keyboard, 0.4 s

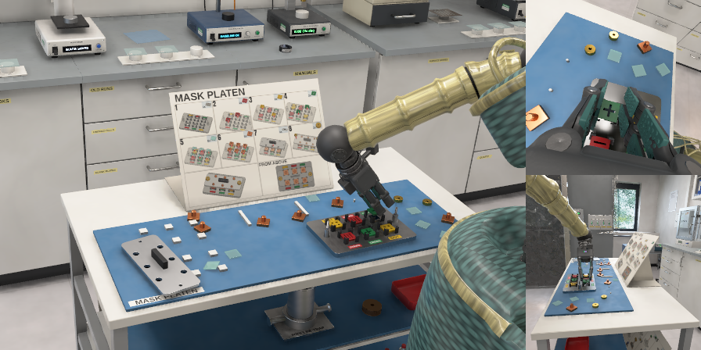R 337 891 1612, 57 77 28, 44 1 -90, 29. Camera 963, 3 46 89, 100 -6 0

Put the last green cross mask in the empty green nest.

> f9 x9
